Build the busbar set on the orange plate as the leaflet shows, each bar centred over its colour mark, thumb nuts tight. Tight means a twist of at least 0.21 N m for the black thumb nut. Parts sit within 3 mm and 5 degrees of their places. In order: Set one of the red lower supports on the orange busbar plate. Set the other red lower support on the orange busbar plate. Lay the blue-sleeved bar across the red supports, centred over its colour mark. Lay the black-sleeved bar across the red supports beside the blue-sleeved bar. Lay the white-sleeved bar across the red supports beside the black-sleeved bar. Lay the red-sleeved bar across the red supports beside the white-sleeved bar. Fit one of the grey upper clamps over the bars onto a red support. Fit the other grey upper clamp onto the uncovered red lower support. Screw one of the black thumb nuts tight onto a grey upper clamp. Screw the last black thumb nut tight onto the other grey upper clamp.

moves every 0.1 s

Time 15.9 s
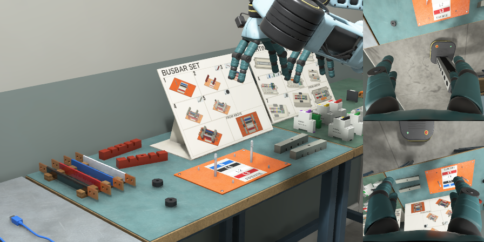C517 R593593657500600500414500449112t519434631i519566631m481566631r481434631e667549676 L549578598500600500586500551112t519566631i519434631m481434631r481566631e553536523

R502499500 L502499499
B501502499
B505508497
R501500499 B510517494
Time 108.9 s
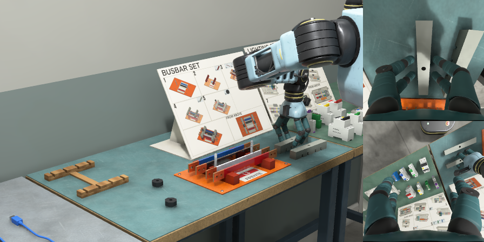C517 R641593730500600500406500467112t519434631i519566631m481566631r481434631e708553695 L592658707500600500572500430032t519524631i519476631m481476631r481524631e551588644

Lt500486496i500522493m500521493r500478493
Lt500496500i500505500m500504500r500495500
Lt500501501i500500501m500499501r500500501
L500499499t500488496i500519492m500518493r500481492
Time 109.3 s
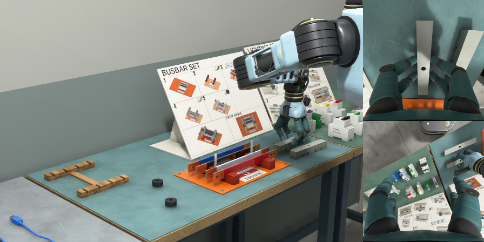C517 R641593730500600500406500466112t519434631i519566631m481566631r481434631e708553695 L592658707500600500572500430022t519519631i519481631m481481631r481519631e551588644

Lt500475488i500537478m500537479r500463478
Lt500469481i500544466m500544467r500456466
L500498499t500470482i500543467m500543468r500457467
L500489499t500471483
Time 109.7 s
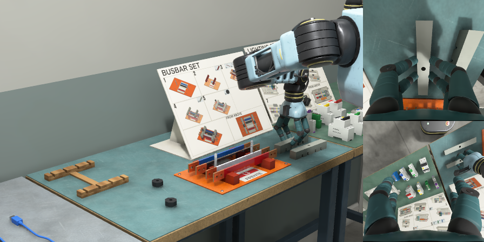C517 R641593730500600500406500467112t519434631i519566631m481566631r481434631e708553695 L592658707500600500572500430017t519516629i519483630m481483630r481516630e551588644

L499479498500499500500r500458468
L495470494500494500500
L489466488500488500500
L481470480500479500500
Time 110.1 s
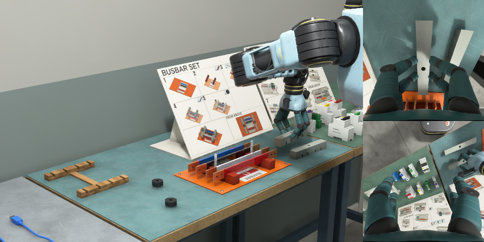C517 R641593730500600500406500466112t519434631i519566631m481566631r481434631e708553695 L591651706500600500575500434017t519516629i519483630m481483630r481516630e547585643

R499499498 L475476473500471500500
L469482468500464500500
L466486466499460500500e467502469
L465487465499459500500
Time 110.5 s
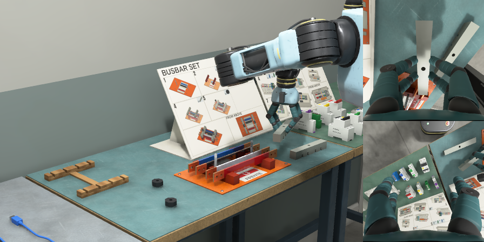C517 R641593730500600500406500466112t519434631i519566631m481566631r481434631e708553695 L583644697500600501593500463017t519516629i519483630m481483630r481516630e536584636

L465488464499458500500
L465488464499458500500
L465488464499458500500
L465488464499458500500
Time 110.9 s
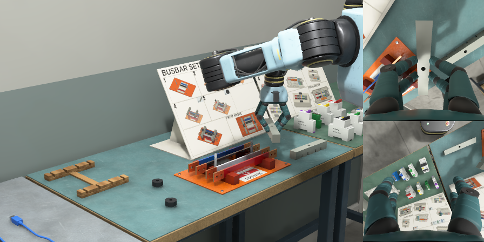C517 R641593730500600500406500466112t519434631i519566631m481566631r481434631e708553695 L573641688500600501600500502017t519516629i519483630m481483630r481516630e526583624

L465488464499459500500
L466488465499459500500
L468489466499461500500
L474492472499467500500
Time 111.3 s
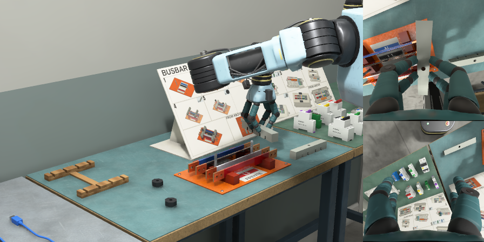C517 R640593729500600500406500466112t519434631i519566631m481566631r481434631e707553695 L562637677500600501589499546017t519516629i519483630m481483630r481516630e519581611

L480496478499475501500
L488503486500485501500
L494508492500492501500
L498508496
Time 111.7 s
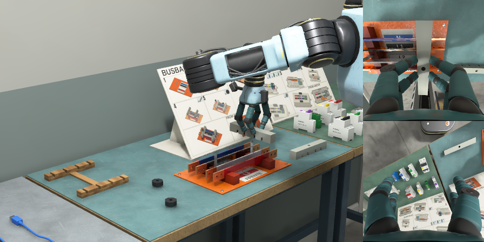C517 R640593729500600500406500467112t519434631i519566631m481566631r481434631e707553695 L555637670500600501573500568017t519516629i519483630m481483630r481516630e516579604

hold
hold
hold
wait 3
L502499500t500472484m500543467
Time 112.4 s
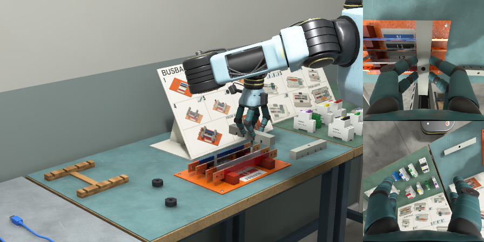C517 R640593729500600500406500466112t519434631i519566631m481566631r481434631e707553695 L555638670499600501572500569017t519516629i519483630m481483630r481516630e516580604

hold
hold
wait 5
L501500499500499500500
L501502499
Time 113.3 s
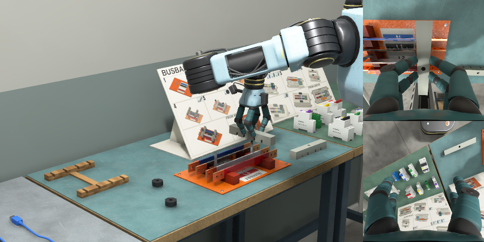C517 R640593729500600500406500467112t519434631i519566631m481566631r481434631e707553695 L555638670499600501572500569017t519516629i519483630m481483630r481516630e517580604

L502504499
L501506499500499500500
L501506499
L501506499
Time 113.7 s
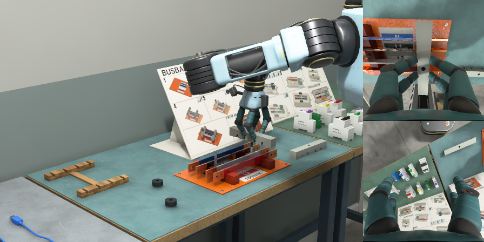C517 R640593729500600500406500467112t519434631i519566631m481566631r481434631e707553695 L555640670500600500572500570017t519516629i519483630m481483630r481516630e517580604

L501506499
L501506499
L500505499
L500505499
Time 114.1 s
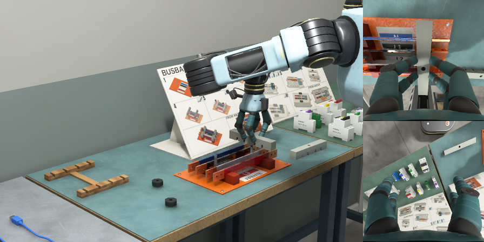C517 R640593729500600500406500466112t519434631i519566631m481566631r481434631e707553695 L555642670500600500571500570017t519516629i519483630m481483630r481516630e517581604

L501505499
L501506499
L501506499
L501506499
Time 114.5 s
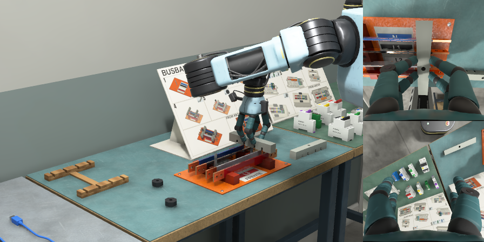C517 R640593729500600500406500467112t519434631i519566631m481566631r481434631e707553695 L555645670500600500571500570017t519516629i519483630m481483630r481516630e517582604

L501506499
L501506499
L501506499
L500506499
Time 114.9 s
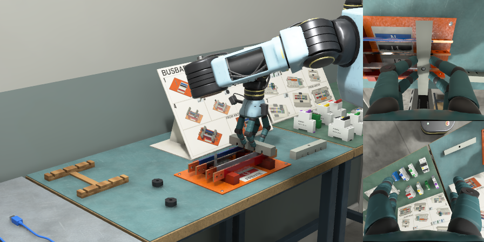C517 R640593729500600500406500466112t519434631i519566631m481566631r481434631e707553695 L555647670500600500571500570017t519516629i519483630m481483630r481516630e518583604

L500506499
L500506499
L501506499
L501505499t500473485i500543466r500458469
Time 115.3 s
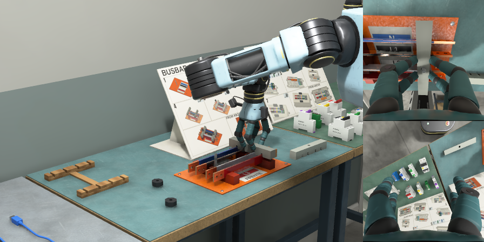C517 R640593730500600500406500467112t519434631i519566631m481566631r481434631e707553695 L555649670500600500571500570017t519516629i519483630m481483630r481516630e518583604

L501504499
hold
hold
L501501499t500479490i500535478m500535478r500465479
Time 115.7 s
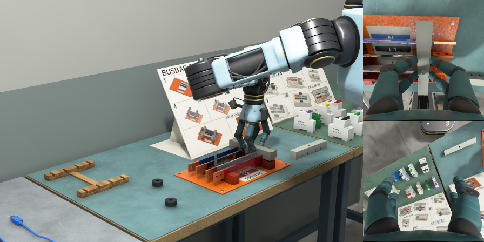C517 R640593729500600500406500467112t519434631i519566631m481566631r481434631e707553695 L555650670500600500571500570017t519517629i519484630m481483630r481516630e518584604

Lt500492497i500513495m500513495r500487495
Lt500501500i500499500m500499500r500501500
Lt500503500i500497500m500497500r500503500
Lt500503500i500497500m500497500r500503500
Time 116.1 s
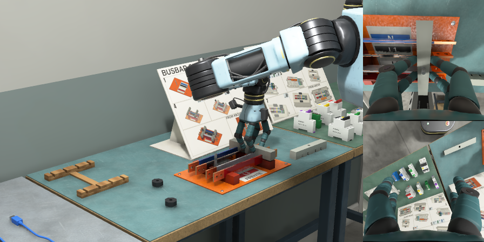C517 R640593729500600500406500467112t519434631i519566631m481566631r481434631e707553695 L556650670500600500571500570023t519520630i519481630m481480630r481519630e518584604

Li500498500
Lr500502500
Lm500499500
L500498499i500499500r500502500
L500490499m500498500
L501479500500499500500i500499500m500499500
L505466502500496500500t500501501i500497501m500498501r500502501
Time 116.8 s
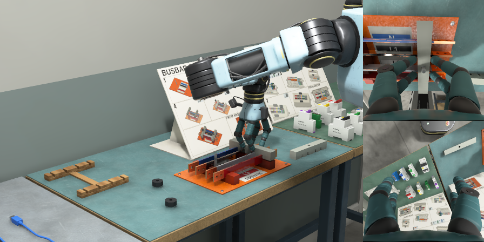C517 R640593730500600500406500466112t519434631i519566631m481566631r481434631e707553695 L555648670500600500571500570026t519521629i519479630m481478630r481521630e518583604

L511460504500490500500t500502501m500498501r500502501
L521464508500482500500t500503501i500497501m500498501r500503501
L530474513500474500500
L538488517500466500500m500499500
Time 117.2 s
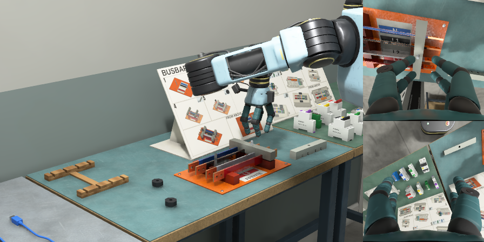C517 R640593729500600500406500467112t519434631i519566631m481566631r481434631e707553695 L559638672500600501562500578030t519523631i519477631m481477631r481523631e519582608

L543499519500462500500m500499500
L546506520500459500500
L547510519500458500500
L547510519500458500500
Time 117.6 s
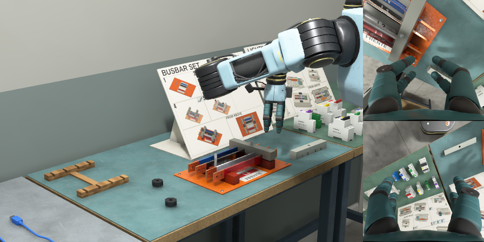C517 R640593730500600500406500467112t519434631i519566631m481566631r481434631e707553695 L574638679499600500520500598032t519524631i519476631m481476631r481524631e526587620

L547511519500458500500
L547511520501458500500
L546511520501458500500
L545510520501458500500
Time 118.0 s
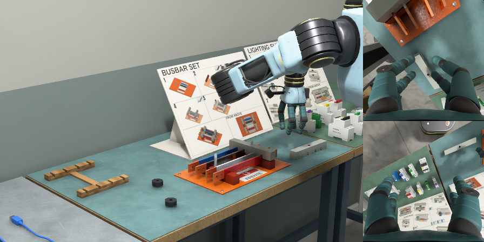C517 R641593730500600500406500466112t519434631i519566631m481566631r481434631e707553695 L589641686499600499474500597032t519524631i519476631m481476631r481524631e538593630

L543510518501460500500
L536510514501467500500
L528511510501475500500
L517513506501485499500
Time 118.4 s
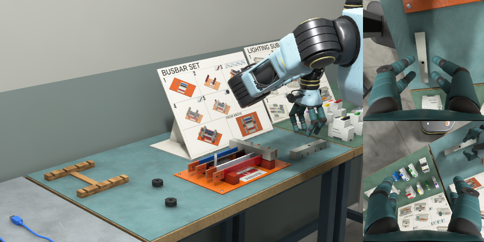C517 R641593730500600500406500467112t519434631i519566631m481566631r481434631e707553695 L601645691499600499439500580032t519524631i519476631m481476631r481524631e549597637

L508514503501492499500
L502511500
hold
hold
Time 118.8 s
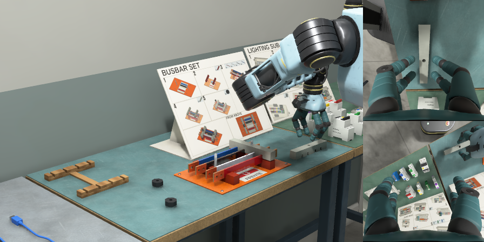C517 R641593730500600500406500466112t519434631i519566631m481566631r481434631e707553695 L604648692500600500434500575032t519524631i519476631m481476631r481524631e551599637

hold
hold
hold
hold
L499499499
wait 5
L500510500t500501500i500499500m500499500r500501500
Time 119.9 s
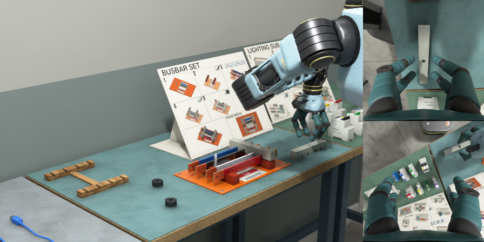C517 R641593730500600500406500466112t519434631i519566631m481566631r481434631e707553695 L603649692500600500434500575032t519524631i519476631m481476631r481524631e551599637

L500520500
L500527500
L500527500
L500519499
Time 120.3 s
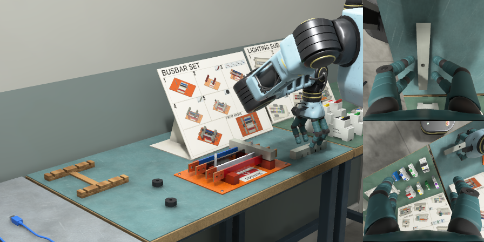C517 R641593730500600500406500467112t519434631i519566631m481566631r481434631e707553695 L603656693500600500434500575033t519525631i519475631m481475631r481525631e552600636

hold
L500503499
hold
hold
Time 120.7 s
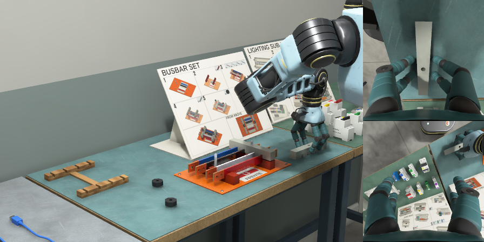C517 R641593730500600500406500466112t519434631i519566631m481566631r481434631e707553695 L603658693500600500434500575033t519525631i519475631m481475631r481525631e552601635

hold
Lt500489500i500511500m500511500r500489500
Lt500493499i500513497m500512497r500487497
Lt500497500i500504500m500503500r500496500
Lt500498500i500504499m500503499r500497499
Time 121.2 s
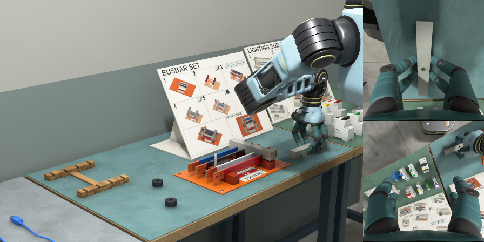C517 R641593730500600500406500467112t519434631i519566631m481566631r481434631e707553695 L603658693500600500434500575022t519519631i519482631m481481630r481519631e552601635

Lt500484494i500523490m500523490r500477490
Lt500472486i500540475m500539476r500461476
Lt500468480i500546465m500545466r500455466
Lt500469481m500544467r500456467
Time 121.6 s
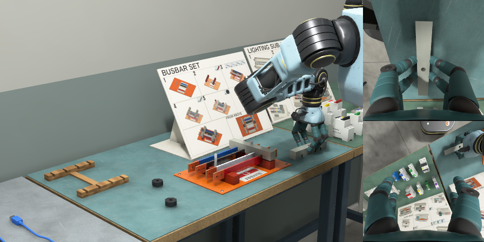C517 R641593730500600500406500466112t519434631i519566631m481566631r481434631e707553695 L603659693500600500434500575017t519516630i519483631m481483630r481516630e552601635

L500494499t500470482
L500484499
L499471498500501500500
L497458496500502500500
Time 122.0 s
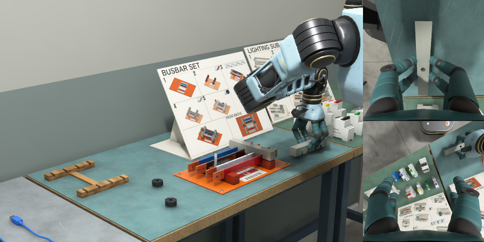C517 R641593730500600500406500466112t519434631i519566631m481566631r481434631e707553695 L603655693500600500434500575017t519516629i519483631m481483630r481516630e552600636

L491456489500506500500
L482461480500512500500
L472472468500520500500
L461482458499527501500
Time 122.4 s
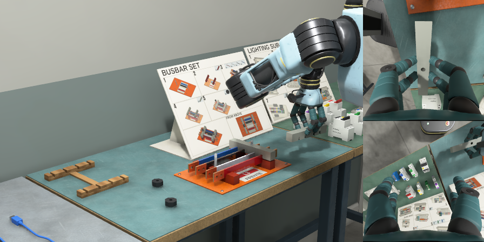C517 R641593730500600500406500467112t519434631i519566631m481566631r481434631e708553695 L599642688500600501442500582017t519516629i519483631m481483630r481516630e545597634

L455489451499532501500
L451493447499535500500
L449494446499535500500
L447495447499536500500
